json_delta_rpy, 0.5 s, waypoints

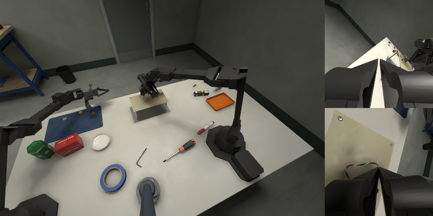R 474 -122 136, 33 36 -87, 84 32 44, 0. L 609 79 114, 11 -96 -24, -72 -25 65, 3. Camera -88 -29 664, 60 -24 -77, -37 -93 0

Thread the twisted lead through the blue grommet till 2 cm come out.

{"right": {"position": {"x": -1.4, "y": -0.9, "z": -3.0}, "rotation": {"roll": 0.1, "pitch": 0.0, "yaw": 0.1}}, "left": {"position": {"x": 0.0, "y": 0.0, "z": 0.2}}}
